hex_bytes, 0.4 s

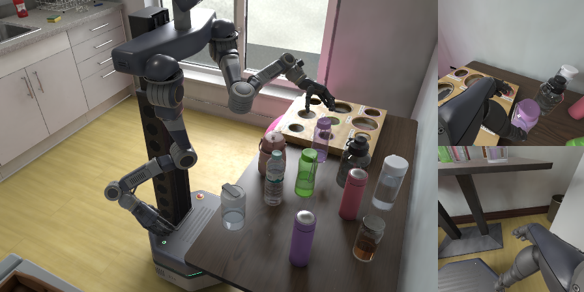R -252 1084 979, 49 80 35, 58 0 -81, 96, tips 15 -12 123, 21 106 124, 4 106 125, -13 107 122, -28 104 102. L 390 728 1234, 10 73 -68, -99 0 -15, 91, tips 15 6 124, 21 -100 126, 4 -100 125, -12 -100 122, -28 -100 105. Base. Camera 1692, -2 59 81, 100 3 0

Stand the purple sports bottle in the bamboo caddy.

8008008008008008000008008008008008008008008008008008008008008008007B1816B1B80080080010E8007D980780081B80080081E802800818800800800800800800800
